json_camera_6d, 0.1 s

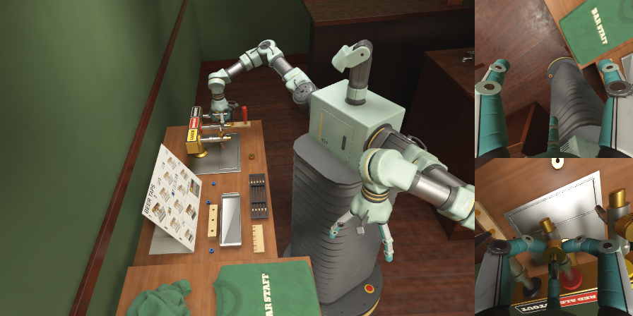R -81 -186 1774, 8 76 65, -77 46 -44, 26, tips 0 -21 131, 18 11 132, -19 10 131. L 333 198 890, 8 76 65, -100 4 8, 142, tips 0 82 147, 71 -41 147, -71 -41 147. Base. Camera 1204, -8 -76 -65
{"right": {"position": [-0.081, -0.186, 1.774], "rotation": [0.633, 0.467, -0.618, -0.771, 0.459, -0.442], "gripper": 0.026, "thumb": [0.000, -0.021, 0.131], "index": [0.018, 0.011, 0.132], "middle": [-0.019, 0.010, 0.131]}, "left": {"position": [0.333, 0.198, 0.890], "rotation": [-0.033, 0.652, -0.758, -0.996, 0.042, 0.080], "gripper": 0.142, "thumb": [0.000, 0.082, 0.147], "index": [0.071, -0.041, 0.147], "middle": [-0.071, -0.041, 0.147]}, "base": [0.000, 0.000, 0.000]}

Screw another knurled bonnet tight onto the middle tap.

{"right": {"position": [-0.080, -0.186, 1.774], "rotation": [0.435, 0.561, -0.704, -0.897, 0.339, -0.284], "gripper": 0.012, "thumb": [0.000, -0.013, 0.127], "index": [0.006, 0.003, 0.124], "middle": [-0.005, 0.004, 0.123]}, "left": {"position": [0.333, 0.198, 0.889], "rotation": [-0.033, 0.652, -0.758, -0.996, 0.043, 0.080], "gripper": 0.142, "thumb": [0.000, 0.082, 0.147], "index": [0.071, -0.041, 0.147], "middle": [-0.071, -0.041, 0.147]}, "base": [0.000, 0.000, 0.000]}
